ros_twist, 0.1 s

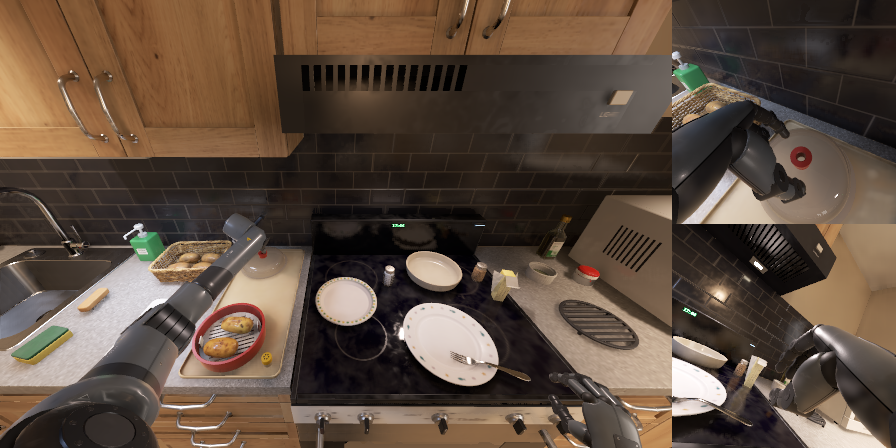R 528 -283 118, 80 17 -57, 58 -5 81, 23, tips 17 27 123, 25 66 125, 6 67 125, -14 67 121. L 669 630 115, 42 -15 -90, -22 -97 6, 40, tips 17 -7 124, 27 -84 125, 6 -43 75, -13 -40 67. Base. Camera 132 37 641, 79 36 -50, 41 -91 0

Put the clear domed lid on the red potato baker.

right_twist: {linear: {x: 0.000, y: 0.000, z: 0.000}, angular: {x: 0.00, y: 0.00, z: 0.00}}
right_gripper: {position: 0.023}
right_thumb: {thumb_x: 0.000, thumb_y: 0.000, thumb_z: 0.000}
right_index: {index_x: 0.000, index_y: 0.000, index_z: 0.000}
right_middle: {middle_x: 0.000, middle_y: 0.000, middle_z: 0.000}
right_ring: {ring_x: 0.000, ring_y: 0.000, ring_z: 0.000}
left_twist: {linear: {x: 0.066, y: 0.005, z: -0.119}, angular: {x: 0.00, y: 0.00, z: 0.00}}
left_gripper: {position: 0.035}
left_thumb: {thumb_x: 0.000, thumb_y: 0.000, thumb_z: 0.000}
left_index: {index_x: 0.000, index_y: 0.000, index_z: 0.000}
left_middle: {middle_x: 0.000, middle_y: 0.000, middle_z: 0.000}
left_ring: {ring_x: 0.000, ring_y: 0.000, ring_z: 0.000}
cmd_vel: {linear: {x: 0.000, y: 0.000}, angular: {z: 0.00}}
